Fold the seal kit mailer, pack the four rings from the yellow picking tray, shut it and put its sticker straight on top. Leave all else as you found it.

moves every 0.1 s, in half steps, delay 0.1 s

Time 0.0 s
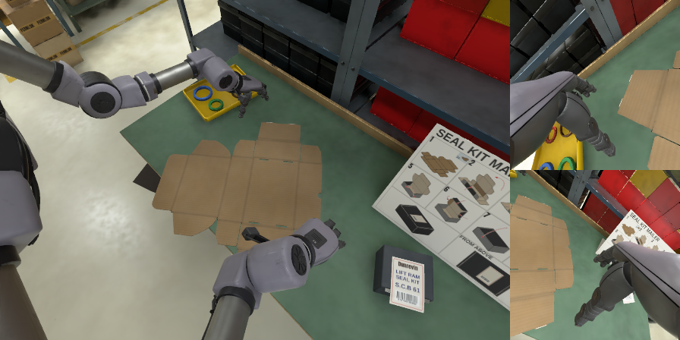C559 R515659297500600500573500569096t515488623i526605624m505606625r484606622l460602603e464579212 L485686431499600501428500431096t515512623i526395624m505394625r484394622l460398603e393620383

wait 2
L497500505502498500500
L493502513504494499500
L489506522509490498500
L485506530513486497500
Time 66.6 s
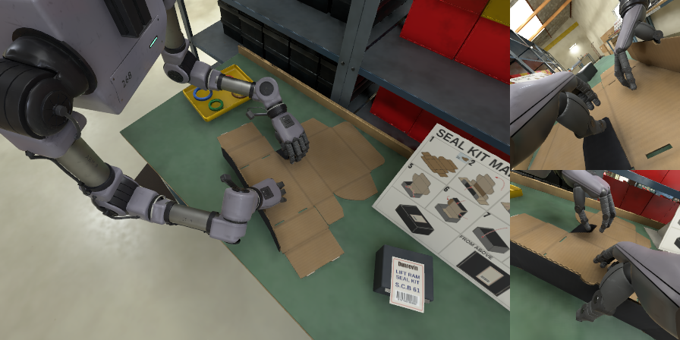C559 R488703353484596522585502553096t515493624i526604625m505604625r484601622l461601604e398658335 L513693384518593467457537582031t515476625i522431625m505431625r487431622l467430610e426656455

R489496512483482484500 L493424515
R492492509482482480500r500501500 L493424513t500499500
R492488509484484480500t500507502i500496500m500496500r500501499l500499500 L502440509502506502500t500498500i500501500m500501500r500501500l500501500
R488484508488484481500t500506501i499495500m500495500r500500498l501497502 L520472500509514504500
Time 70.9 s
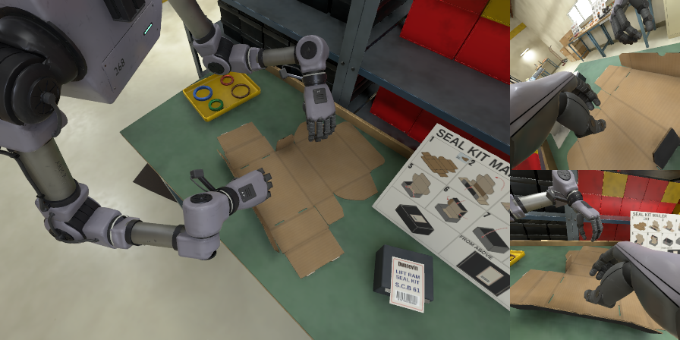C559 R483668346496583556594484531028t515525625i522568625m505569625r487569622l467570609e385647313 L529668384504599489489512599028t515475625i522432625m505432625r487431622l467431610e461647448

hold
R500498500
hold
B500498503
B499493512
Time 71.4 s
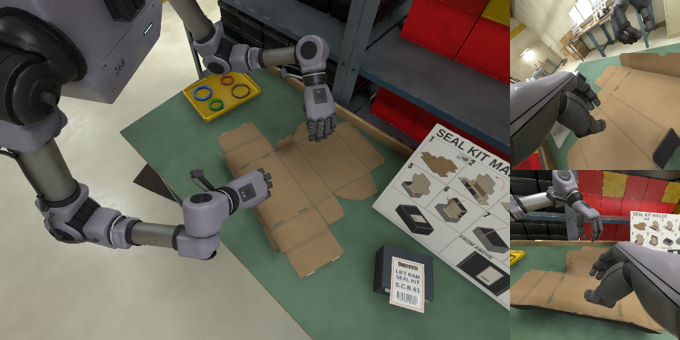C559 R483667346496583556594484531028t515525625i522568625m505569625r487569622l467570609e386647313 L529668385504599489489512599028t515475625i522432625m505432625r487431622l467431610e461647448

B497485526
B495476540
B495469552
B494464561
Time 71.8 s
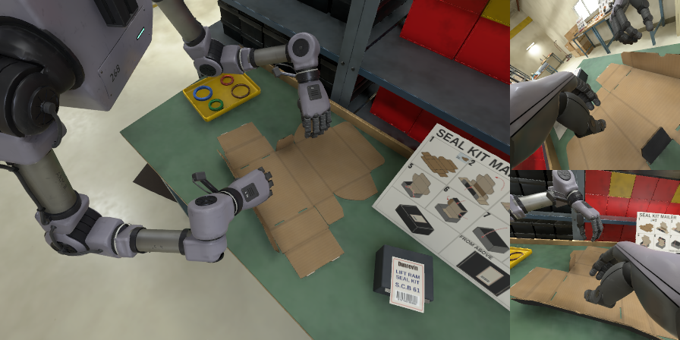C559 R483668346490583555589484542028t515525625i522568625m505569625r487569622l467570609e390647302 L524668389505599489478512597028t515475625i522432625m505432625r487431622l467431610e449647445

B494460568
B494457572
B494457572
B494459569
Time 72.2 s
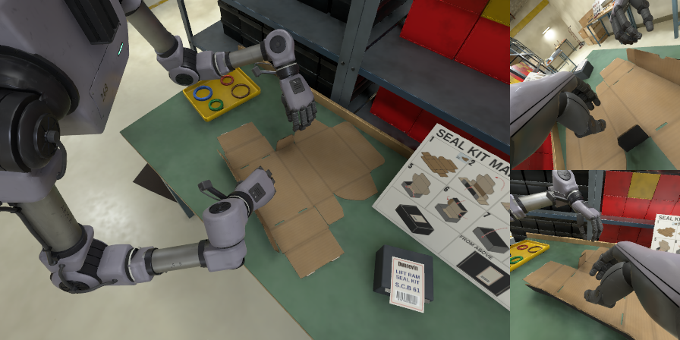C559 R483668345478583551579484560028t515525625i522568625m505569625r487569622l467570609e401647282 L514668396507599490458512590028t515475625i522432625m505432625r487431622l467431610e429647434

B494462564
B495467556
B496475542
B497482530
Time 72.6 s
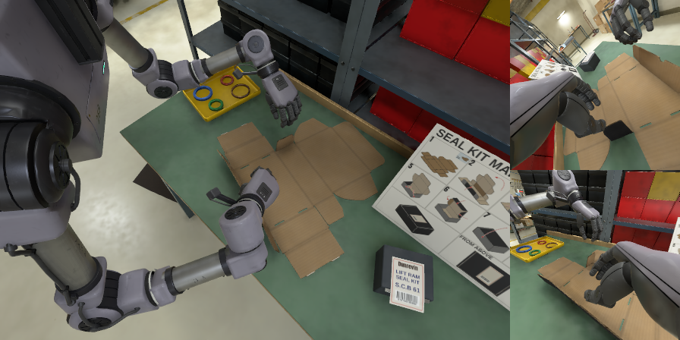C559 R484668344470583547567484572028t515525625i522568625m505569625r487569622l467570609e414647268 L505669399509599491443512581028t515475625i522432625m505432625r487431622l467431610e415647423

B498491516
hold
hold
hold
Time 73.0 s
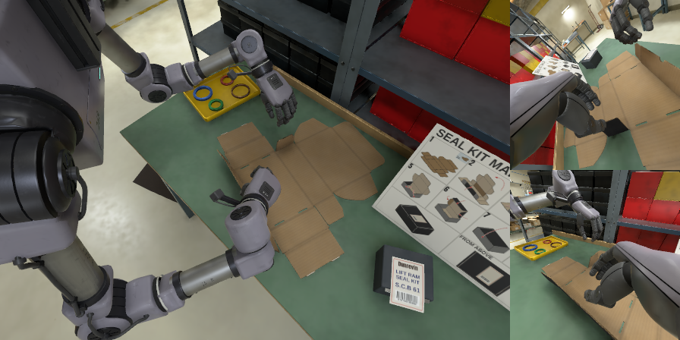C559 R484667344469583546565484574028t515525625i522568625m505569625r487569622l467570609e416647266 L504668400509599492441512580028t515475625i522432625m505432625r487431622l467431610e413647421

hold
hold
hold
R502516498504510509500 L514524503505508505500
R505530495506522518500 L529548508510518510500
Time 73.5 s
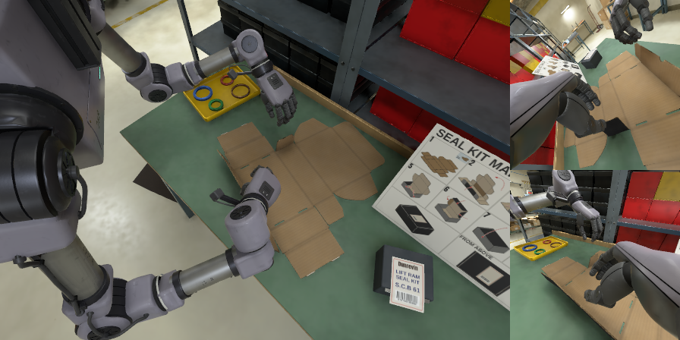C559 R484667344469583546565484574028t515525625i522568625m505569625r487569622l467570609e416647266 L504668400509599492441512580028t515475625i522432625m505432625r487431622l467431610e413647421

R506536493508526520500 L535556508510522510500
R506534493508526518500 L531548509510520508500
R503536495508526520500 L517530506507512506500
R503532495506524518500 L506510501
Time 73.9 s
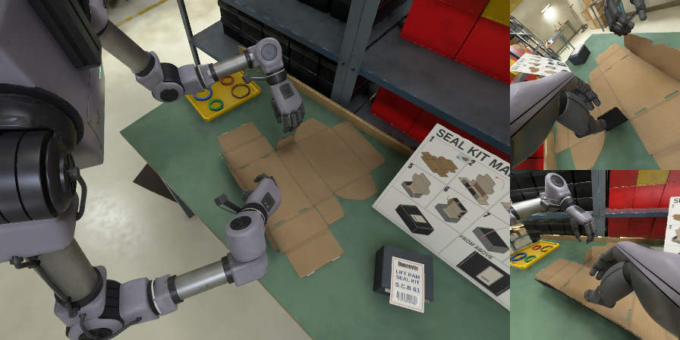C559 R485674343467575556579490560028t515525625i522568625m505569625r487569622l467570609e411646266 L510680402501600499453502588028t515475625i522432625m505432625r487431622l467431610e424644418

R500520498504514511500
R500508498
hold
hold
